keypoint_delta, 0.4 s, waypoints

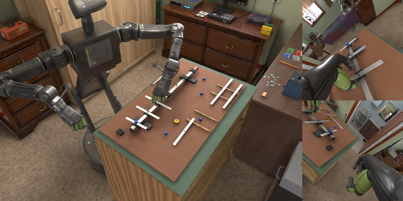R -382 914 757, 0 100 1, 89 0 -46, 15, tips 18 26 107, 17 68 107, 6 43 74, -10 40 66, -21 39 60. L 19 976 998, 0 100 0, 59 0 81, 36, tips 15 -21 124, 23 -72 126, 6 -73 125, -10 -40 66, -22 -39 60. Base. Camera 1926, -2 70 72, 100 3 0

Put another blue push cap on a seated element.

R500500499496501503504501498t500500501i500500500m500500500r500500499l501500500 L526504368483501514517501488t500500500i500500500m500500500r500500500l500500500 B500500500
